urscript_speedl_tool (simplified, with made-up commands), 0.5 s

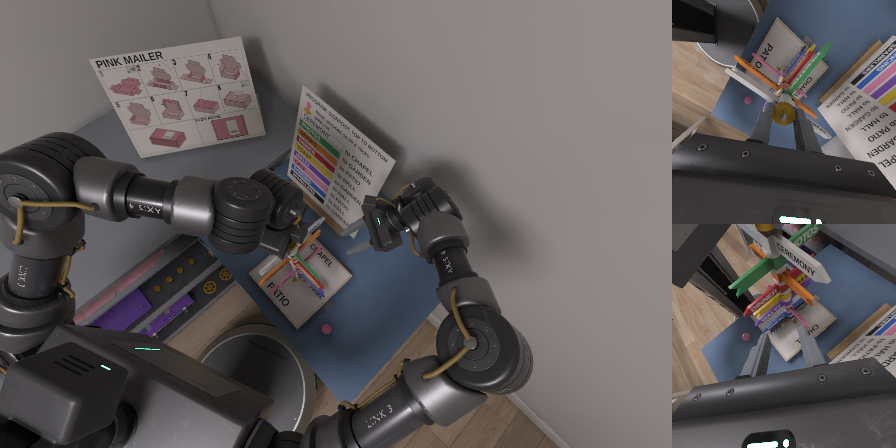R 45 714 251, -69 71 -17, -24 0 97, 39. L -90 655 227, 0 100 0, 37 0 93, 28. Base. Camera 961, 2 92 38, 100 -2 0

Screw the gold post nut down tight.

right: speedl(in_tool([0.000, 0.000, 0.000, 0.00, 0.00, 0.00]), a=5)
right: rq_move(165)
left: speedl(in_tool([-0.001, 0.001, 0.001, 0.01, 0.00, 1.96]), a=5)
left: rq_move(253)
set_base([0.000, 0.000, 0.000])
